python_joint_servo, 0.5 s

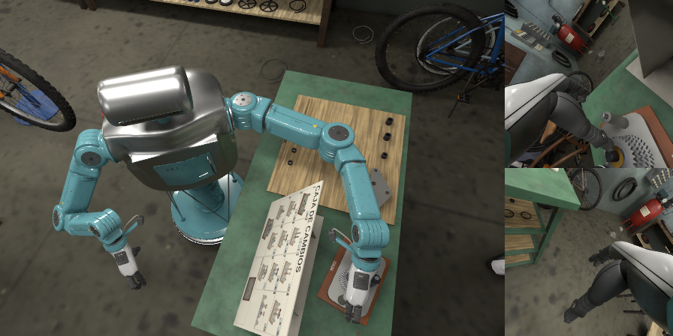R joints 31 42 -22 144 31 -107 47, 425 -226 17, -10 0 -100, 100 0 -10, 96, tips 15 -12 123, 21 106 124, 4 106 125. L joints 108 52 -87 65 95 -54 -19, 706 374 139, 12 8 -99, -87 48 -7, 93, tips 17 9 124, 21 -103 125, 4 -95 126. Torso joints 171. Base. Camera 741 138 1026, -49 8 -87, 26 96 -6
right.servo_j([0.540, 0.726, -0.391, 2.508, 0.536, -1.864, 0.826])
right.gripper.move(0.096)
right.move_thumb(0.015, -0.012, 0.123)
right.move_index(0.021, 0.106, 0.124)
right.move_middle(0.004, 0.106, 0.125)
left.servo_j([1.888, 0.904, -1.521, 1.143, 1.651, -0.948, -0.332])
left.gripper.move(0.093)
left.move_thumb(0.017, 0.009, 0.124)
left.move_index(0.021, -0.103, 0.125)
left.move_middle(0.004, -0.095, 0.126)
torso.move(0.171)
base.move(0.000, 0.000, 0.000)

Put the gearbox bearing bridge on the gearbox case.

left.servo_j([1.917, 0.919, -1.522, 1.162, 1.626, -0.973, -0.269])
left.move_thumb(0.015, 0.008, 0.124)
left.move_index(0.024, -0.101, 0.126)
left.move_middle(0.007, -0.100, 0.126)
